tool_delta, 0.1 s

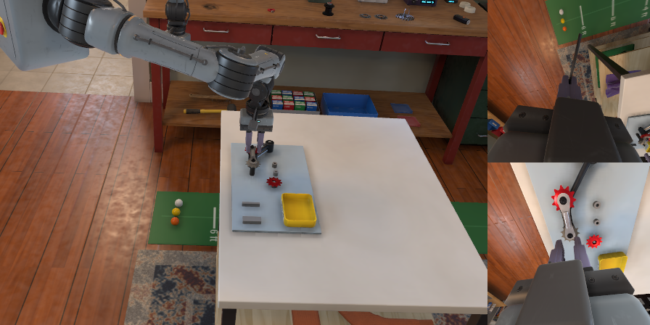R 91 870 1276, 0 100 0, 100 0 3, 22. L -197 855 1793, 0 100 0, 91 0 -41, 3. Base. Camera 984, 4 59 81, 100 -7 0

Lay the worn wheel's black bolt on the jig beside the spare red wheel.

R499501506500500500495 L500500500500500500497 B500500500
